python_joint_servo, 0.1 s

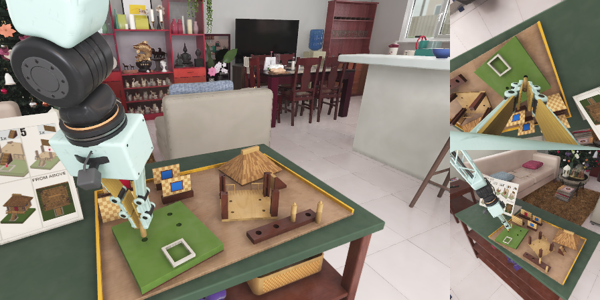R joints 47 36 115 -42 22 90, 487 -607 94, -4 -32 -94, 99 -14 0, 11. Torso joints 13. Base. Camera 302 -157 435, 0 -92 -39, -100 0 -1
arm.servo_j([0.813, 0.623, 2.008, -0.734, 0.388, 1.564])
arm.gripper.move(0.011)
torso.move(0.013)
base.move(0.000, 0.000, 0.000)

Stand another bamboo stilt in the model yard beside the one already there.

arm.servo_j([0.814, 0.625, 2.004, -0.721, 0.391, 1.555])
arm.gripper.move(0.000)
